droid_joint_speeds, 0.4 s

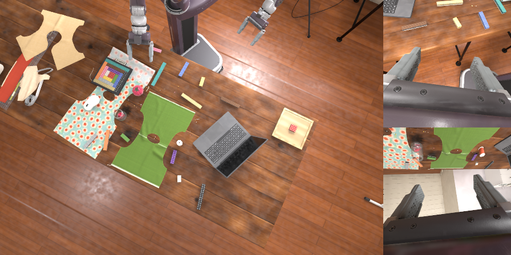R joints 94 0 34 135 -57 -41 12, 157 -512 1165, 51 -53 -68, 71 70 -1, 94. L joints -1 21 46 98 85 49 9, 395 14 1082, 8 -76 -65, -99 1 -13, 94. Torso joints 880. Base. Camera 717 -644 2226, -12 9 -99, 65 76 -1

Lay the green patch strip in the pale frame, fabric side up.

[0.00, -0.01, 0.00, 0.01, 0.00, 0.00, 0.00, 0.00, 0.01, 0.00, 0.00, 0.00, 0.00, 0.00, 0.00, 0.00, 0.000, -0.150, -0.156, 0.239]
